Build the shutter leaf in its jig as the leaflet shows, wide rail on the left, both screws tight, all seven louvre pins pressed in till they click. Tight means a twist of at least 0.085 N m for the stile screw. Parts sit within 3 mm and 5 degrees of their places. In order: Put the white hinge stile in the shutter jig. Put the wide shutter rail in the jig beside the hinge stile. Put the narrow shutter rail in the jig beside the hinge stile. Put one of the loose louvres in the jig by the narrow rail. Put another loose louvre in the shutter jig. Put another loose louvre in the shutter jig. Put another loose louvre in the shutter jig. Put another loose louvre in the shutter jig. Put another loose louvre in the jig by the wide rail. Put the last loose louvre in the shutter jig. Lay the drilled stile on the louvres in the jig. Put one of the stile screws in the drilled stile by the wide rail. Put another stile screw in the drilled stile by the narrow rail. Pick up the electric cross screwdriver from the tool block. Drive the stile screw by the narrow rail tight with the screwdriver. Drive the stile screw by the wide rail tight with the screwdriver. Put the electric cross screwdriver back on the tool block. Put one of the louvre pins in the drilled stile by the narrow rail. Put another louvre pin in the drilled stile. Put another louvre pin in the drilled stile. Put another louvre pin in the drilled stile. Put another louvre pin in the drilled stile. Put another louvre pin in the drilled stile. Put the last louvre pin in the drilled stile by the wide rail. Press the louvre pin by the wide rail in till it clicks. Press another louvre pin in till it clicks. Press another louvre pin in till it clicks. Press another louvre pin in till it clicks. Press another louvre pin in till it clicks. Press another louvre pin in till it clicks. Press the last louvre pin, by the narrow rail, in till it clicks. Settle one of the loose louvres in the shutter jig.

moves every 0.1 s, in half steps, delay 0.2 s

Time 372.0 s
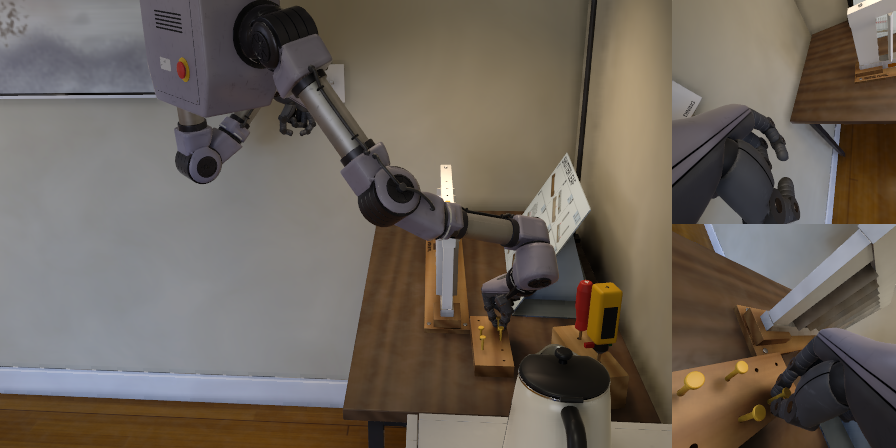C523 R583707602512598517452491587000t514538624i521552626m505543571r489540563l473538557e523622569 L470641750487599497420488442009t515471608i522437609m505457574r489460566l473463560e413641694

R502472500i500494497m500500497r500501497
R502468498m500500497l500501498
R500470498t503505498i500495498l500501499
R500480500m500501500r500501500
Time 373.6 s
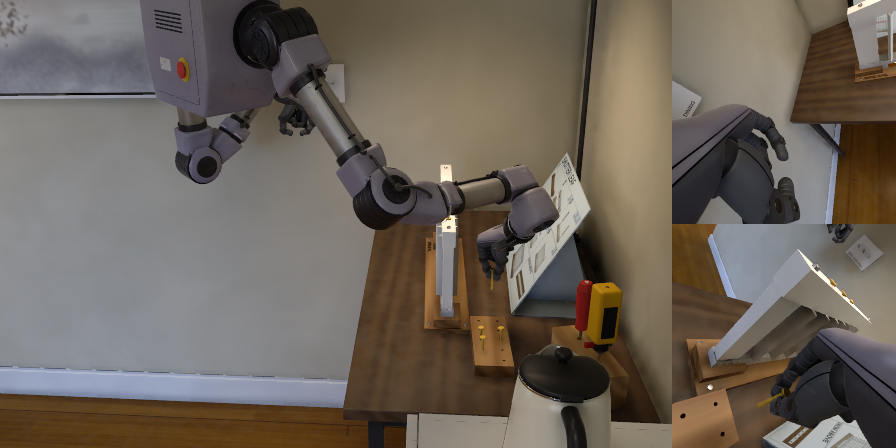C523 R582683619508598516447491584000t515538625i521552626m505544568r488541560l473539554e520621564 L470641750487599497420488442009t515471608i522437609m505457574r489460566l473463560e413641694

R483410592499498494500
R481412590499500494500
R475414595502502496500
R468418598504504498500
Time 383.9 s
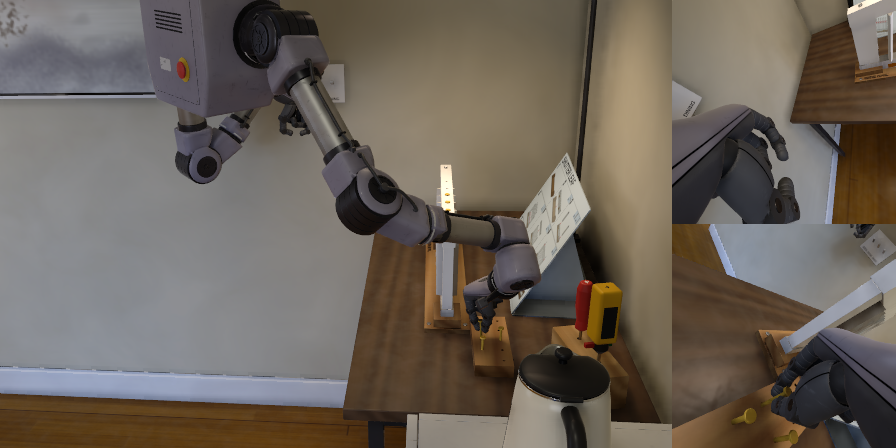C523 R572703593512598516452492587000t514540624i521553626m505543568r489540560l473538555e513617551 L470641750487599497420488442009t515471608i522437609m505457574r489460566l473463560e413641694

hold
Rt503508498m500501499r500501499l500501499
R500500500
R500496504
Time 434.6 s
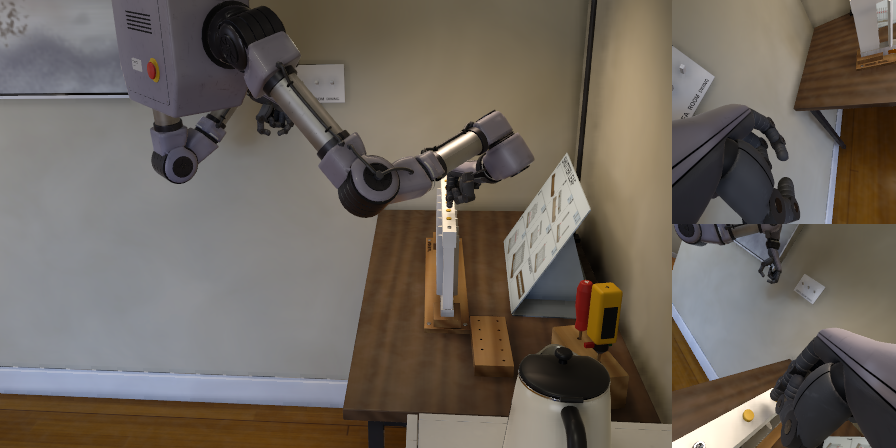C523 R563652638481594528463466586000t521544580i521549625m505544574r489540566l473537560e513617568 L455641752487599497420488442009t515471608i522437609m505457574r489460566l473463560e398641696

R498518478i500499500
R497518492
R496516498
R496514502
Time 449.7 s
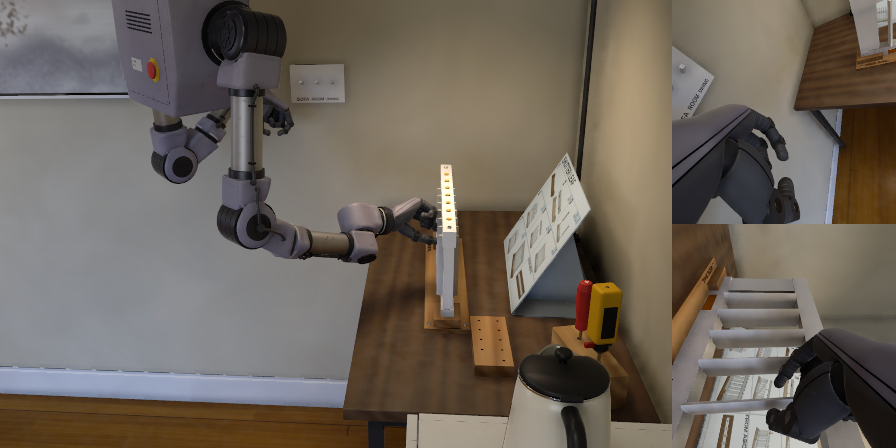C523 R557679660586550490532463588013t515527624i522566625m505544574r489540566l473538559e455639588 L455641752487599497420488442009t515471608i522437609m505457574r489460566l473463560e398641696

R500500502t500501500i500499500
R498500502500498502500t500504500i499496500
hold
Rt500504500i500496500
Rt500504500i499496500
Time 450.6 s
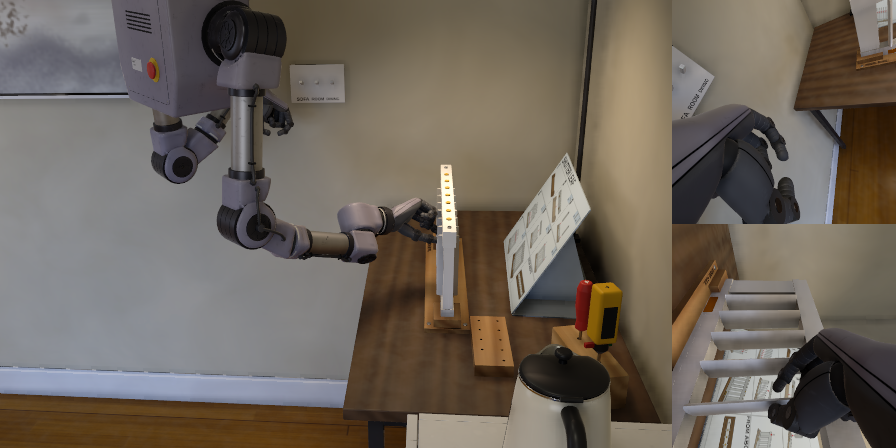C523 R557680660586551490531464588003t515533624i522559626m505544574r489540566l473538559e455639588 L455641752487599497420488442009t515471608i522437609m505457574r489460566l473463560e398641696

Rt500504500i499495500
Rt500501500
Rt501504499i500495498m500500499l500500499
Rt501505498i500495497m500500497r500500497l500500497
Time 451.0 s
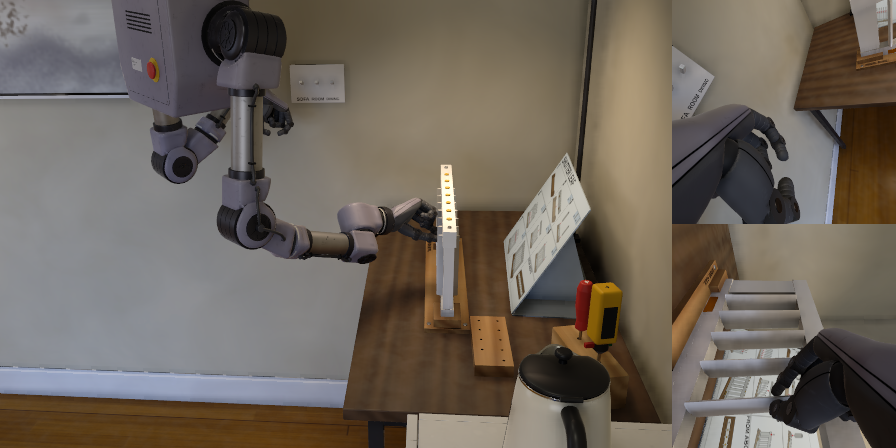C523 R557680660586551490531464588000t515536624i521554626m505544574r489540566l473538559e455639588 L455641752487599497420488442009t515471608i522437609m505457574r489460566l473463560e398641696

Rt501508498i499493498
Rm500500497r500500497
Rt501505499i500495499l500500499
Rt501501500i500498499m500500501r500500501l500500501
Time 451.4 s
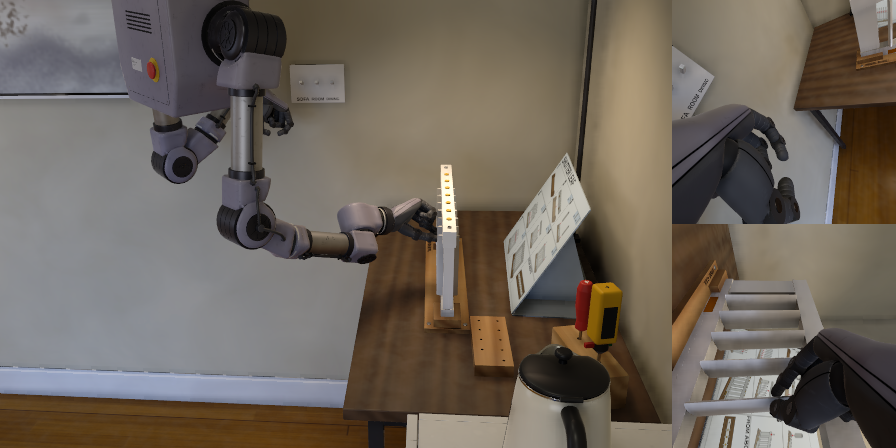C523 R557680660586551490531464588000t515537624i521553626m505544572r489540563l473538557e455639588 L455641752487599497420488442009t515471608i522437609m505457574r489460566l473463560e398641696

Rt500499500i500501499
Rt500499500i500501499
Rt500498499i500501499
Rt500498500i500501500
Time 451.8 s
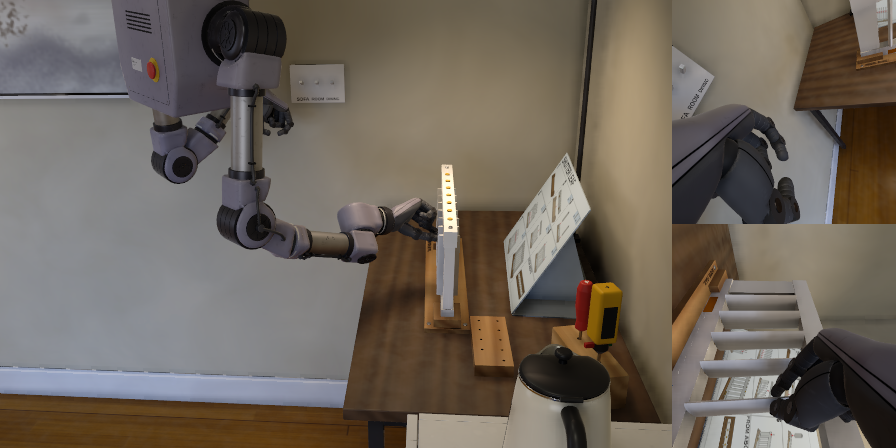C523 R557680660586551490531464588000t514537625i521554626m505544571r489540563l473538557e455639588 L455641752487599497420488442009t515471608i522437609m505457574r489460566l473463560e398641696

Rt500496500i500504500
Rt501493500i501508500m500500501r500500501
Rt501492500i501510500r500500502l500500501
Rt501495500m500500502l500500502
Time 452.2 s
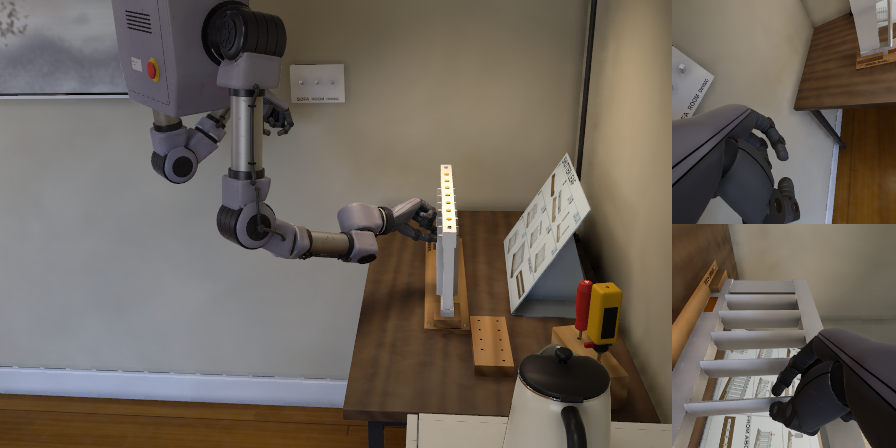C523 R557680660586551490531464588001t514534624i521555625m505544572r489540564l473538557e455639588 L455641752487599497420488442009t515471608i522437609m505457574r489460566l473463560e398641696

Rt500498500
Rr500500501
hold
hold
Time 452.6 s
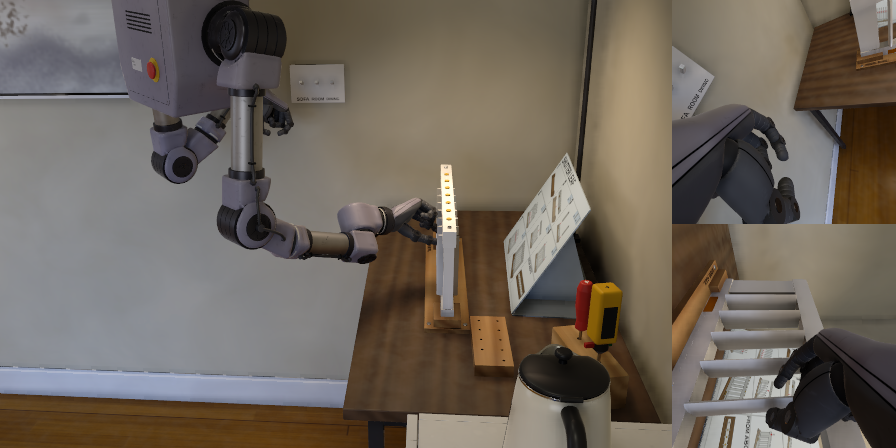C523 R557680660586551490531464588012t515527624i522565625m505544574r489540566l473538559e455639588 L455641752487599497420488442009t515471608i522437609m505457574r489460566l473463560e398641696

R498498500
R486492501
R474484503
R472484503
R478488502
R486492503
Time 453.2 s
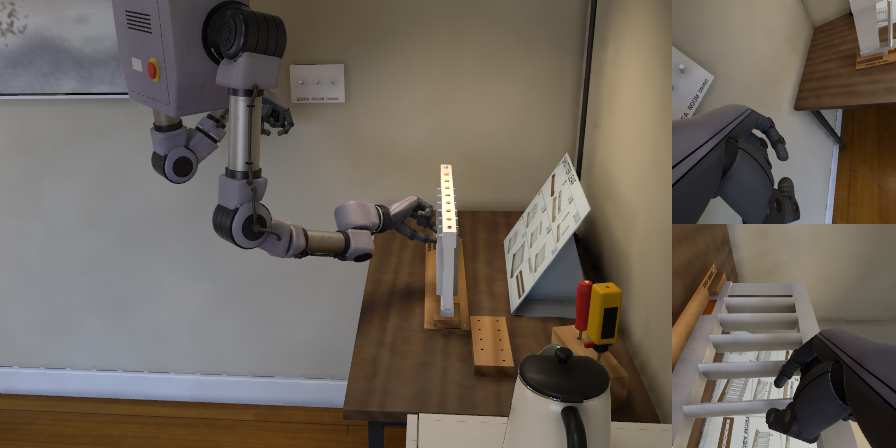C523 R554678660586551490531464588012t515527624i522565625m505544574r489540566l473538559e451639588 L455641752487599497420488442009t515471608i522437609m505457574r489460566l473463560e398641696

R492496503
R496498500
hold
hold
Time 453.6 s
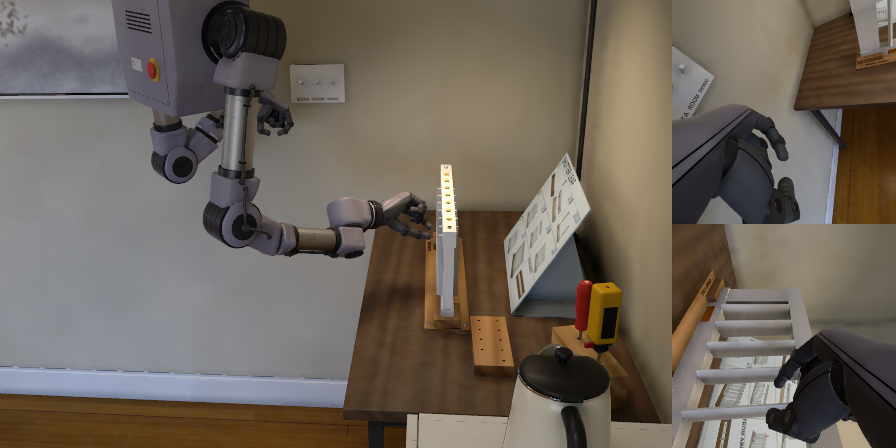C523 R551676661586551490531464588012t515527624i522565625m505544574r489540566l473538559e448639589 L455641752487599497420488442009t515471608i522437609m505457574r489460566l473463560e398641696

hold
R476484502
R450470503500502498500
R435458488502506498500
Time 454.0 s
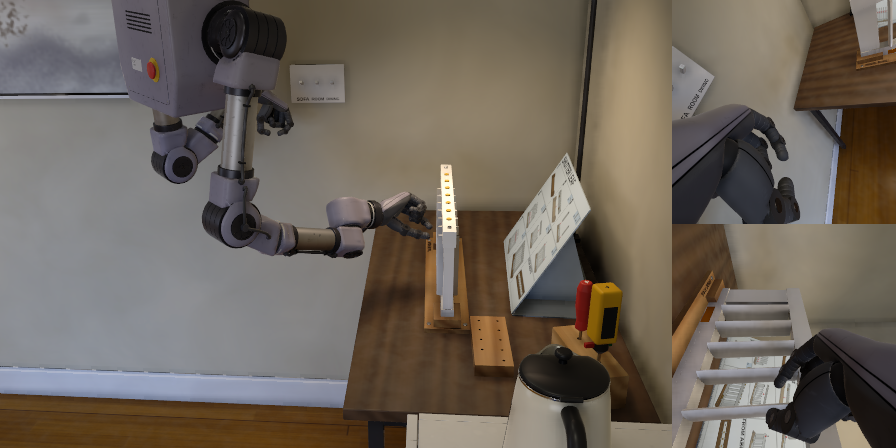C523 R550676660586551490531464588012t515527624i522565625m505544574r489540566l473538559e447638588 L455641752487599497420488442009t515471608i522437609m505457574r489460566l473463560e398641696

R442450466505514493500
R467448431511526489500
R490450404515536486500
R511450390517542488500
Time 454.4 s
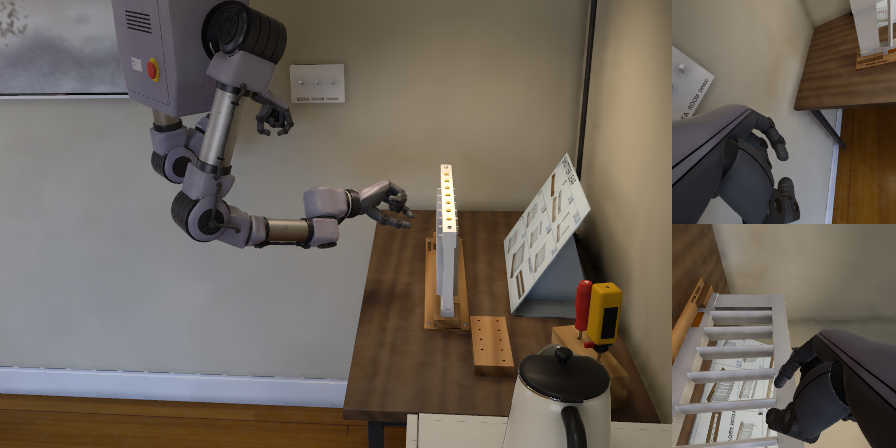C523 R538666656586548485536460584012t515527624i522565625m505544574r489540566l473538559e433634589 L455641752487599497420488442009t515471608i522437609m505457574r489460566l473463560e398641696

R523450387517546492500
R531450388518548502500
R535452392518548514500
R535458412517538528500
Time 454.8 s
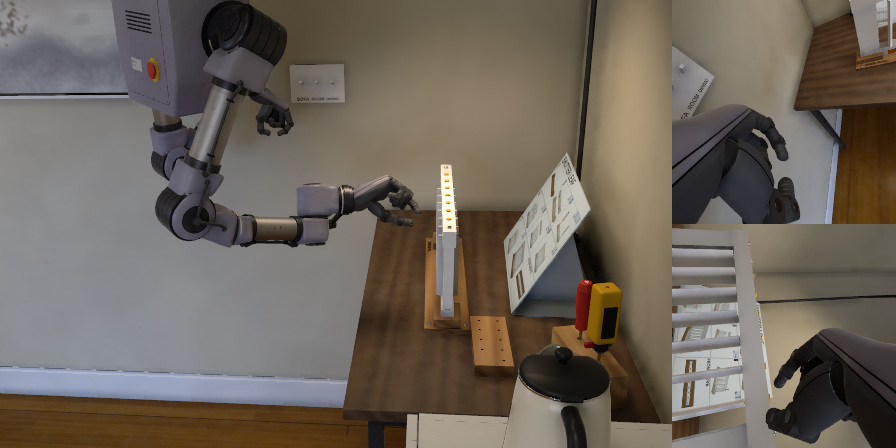C523 R540656632582547466556448564012t515527624i522565625m505544574r489540566l473538559e427631581 L455641752487599497420488442009t515471608i522437609m505457574r489460566l473463560e398641696

R534466438518524540500
R529476471523510548500
R525484506525498552500
R514488535523488554500
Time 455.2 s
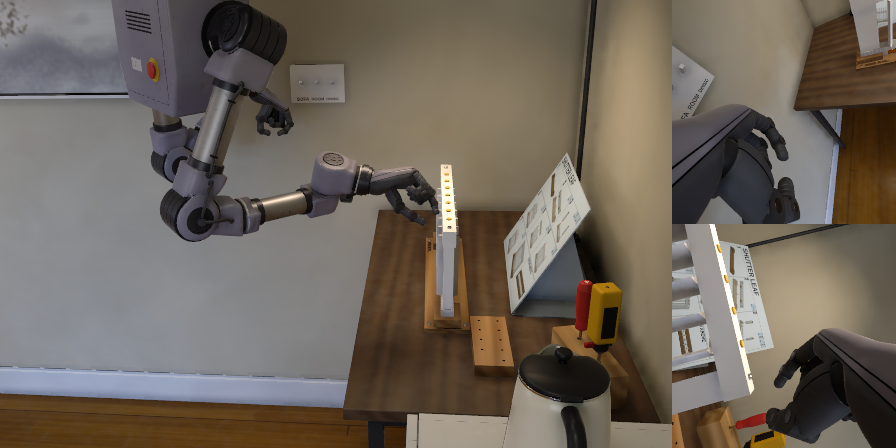C523 R547648615559569458580457542012t515527624i522565625m505544574r489540566l473538559e429632583 L455641752487599497420488442009t515471608i522437609m505457574r489460566l473463560e398641696

R503488550520484554500
R491486555517484553500
R483484554515482553500
R479480548513482549500
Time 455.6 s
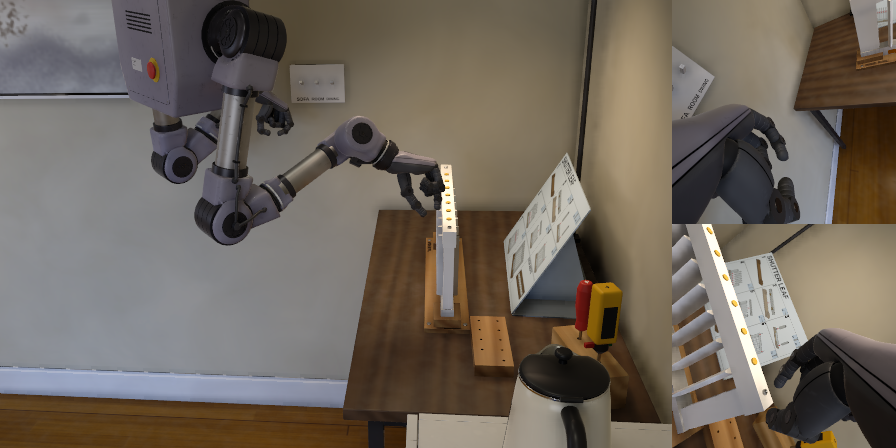C523 R547647623530592475588483545012t515527624i522565625m505544574r489540566l473538559e443638592 L455641752487599497420488442009t515471608i522437609m505457574r489460566l473463560e398641696

R476478543512484543500
R477480534509488533500
R482484524509490525500
R489490515506496516500
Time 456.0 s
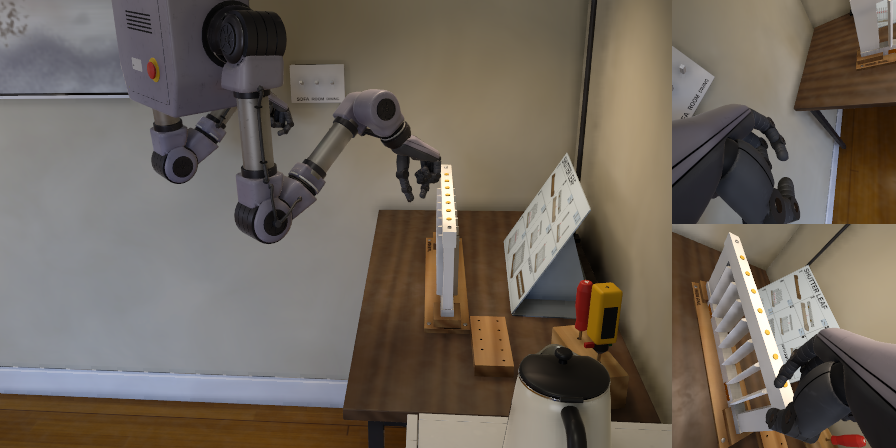C523 R541643633502599486583507555012t515527624i522565625m505544574r489540566l473538559e462641597 L455641752487599497420488442009t515471608i522437609m505457574r489460566l473463559e398641696

hold
R498500502500500502500
hold
hold
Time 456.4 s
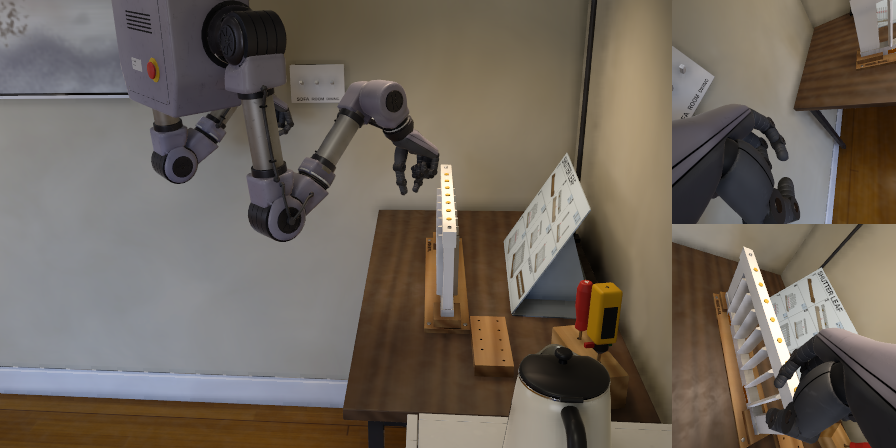C523 R539641636493599488580513558012t515527624i522565625m505544574r489540566l473538559e468641599 L455641752487599497420488442009t515471608i522437609m505457574r489460566l473463560e398641696

hold
hold
hold
hold
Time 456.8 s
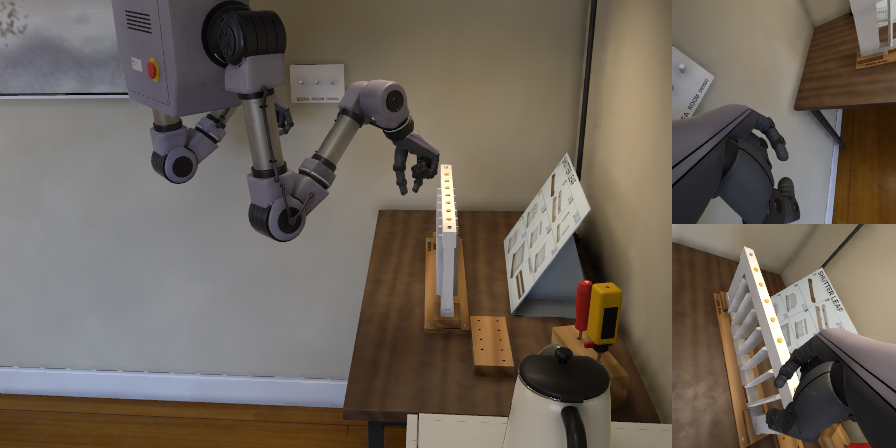C523 R539641636493599488580513558012t515527624i522565625m505544574r489540566l473538559e469640598 L455641752487599497420488442009t515471608i522437609m505457574r489460566l473463560e398641696

hold
hold
hold
hold
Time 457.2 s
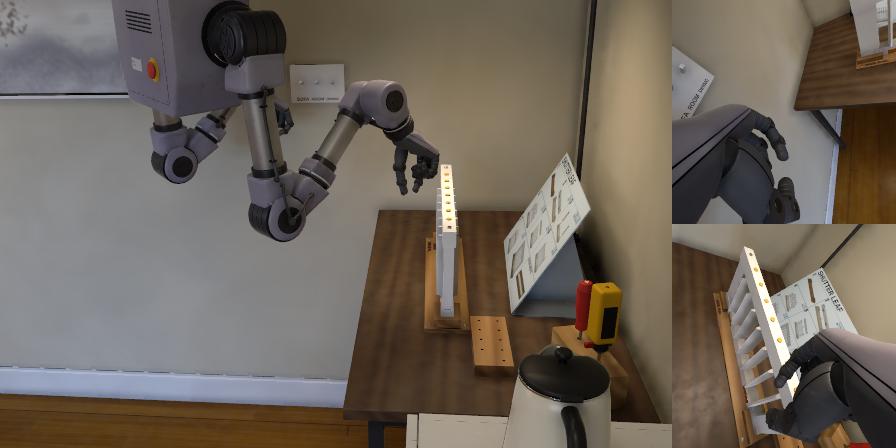C523 R539641636493599488580513558012t515527624i522565625m505544574r489540566l473538559e469640598 L455641752487599497420488442009t515471608i522437609m505457574r489460566l473463560e398641696

done
